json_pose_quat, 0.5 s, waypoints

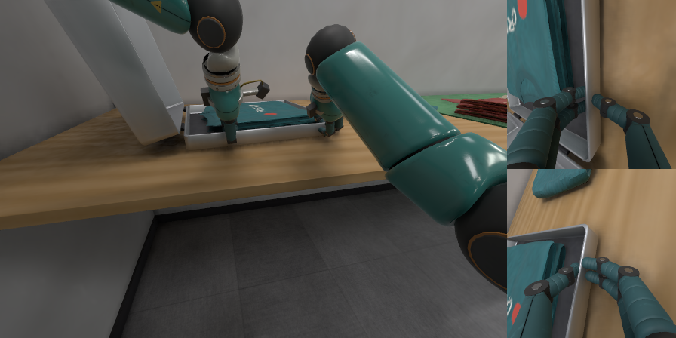R 678 -198 31, 63 -33 -70, -76 -45 -47, 2, tips 0 -23 147, 12 -5 140, -12 -2 142. L 612 54 33, 54 2 -84, -83 -17 -54, 1, tips 0 8 143, 12 -11 146, -12 -8 145. Base. Head 0 30. Camera 192 -1 179, 87 0 -50, 0 -100 0
{"right": {"position": [0.678, -0.198, 0.031], "rotation": [0.046, -0.759, 0.524, -0.383], "gripper": 0.002, "thumb": [0.000, -0.023, 0.147], "index": [0.012, -0.005, 0.140], "middle": [-0.012, -0.002, 0.142]}, "left": {"position": [0.612, 0.054, 0.033], "rotation": [0.190, -0.736, 0.616, -0.209], "gripper": 0.001, "thumb": [0.000, 0.008, 0.143], "index": [0.012, -0.011, 0.146], "middle": [-0.012, -0.008, 0.145]}, "base": [0.000, 0.000, 0.000], "head": [0.000, 0.523]}

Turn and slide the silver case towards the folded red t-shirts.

{"right": {"position": [0.669, -0.199, 0.031], "rotation": [0.045, -0.753, 0.530, -0.387], "gripper": 0.000, "thumb": [0.000, 0.012, 0.128], "index": [0.012, -0.013, 0.135], "middle": [-0.012, -0.016, 0.134]}, "left": {"position": [0.623, 0.066, 0.033], "rotation": [0.201, -0.733, 0.613, -0.215], "gripper": 0.000, "thumb": [0.000, -0.019, 0.128], "index": [0.012, 0.008, 0.136], "middle": [-0.012, 0.010, 0.135]}}
